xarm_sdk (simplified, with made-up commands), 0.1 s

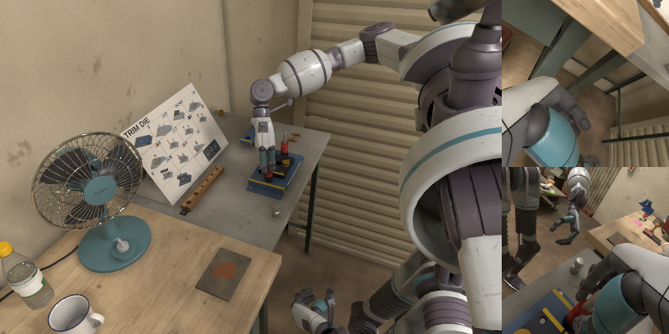R 467 -309 960, -6 3 -100, -22 97 5, 20, tips 21 37 153, 34 77 154, 9 78 154. L 221 25 778, -20 -90 -39, -87 -2 49, 40, tips 21 -27 153, 30 -88 155, 6 -88 154. Base. Camera 211 596 1695, 26 -74 -62, -95 -31 -4
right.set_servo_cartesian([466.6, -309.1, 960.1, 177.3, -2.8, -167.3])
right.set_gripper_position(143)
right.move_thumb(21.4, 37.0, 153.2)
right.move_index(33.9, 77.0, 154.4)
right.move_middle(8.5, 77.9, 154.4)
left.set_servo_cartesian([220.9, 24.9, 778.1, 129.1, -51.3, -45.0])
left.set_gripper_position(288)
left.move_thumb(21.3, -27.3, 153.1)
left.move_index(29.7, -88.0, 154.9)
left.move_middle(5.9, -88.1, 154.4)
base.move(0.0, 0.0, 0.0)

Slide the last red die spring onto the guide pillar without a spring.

right.set_servo_cartesian([466.4, -308.5, 956.9, 177.4, -2.6, -167.3])
right.set_gripper_position(38)
right.move_thumb(23.2, 47.9, 150.8)
right.move_index(33.0, 71.4, 152.5)
right.move_middle(9.1, 73.1, 152.1)
left.set_servo_cartesian([220.6, 25.0, 777.8, 129.0, -51.3, -45.0])
left.move_thumb(20.7, -27.1, 153.1)
base.move(0.1, -0.1, 0.0)
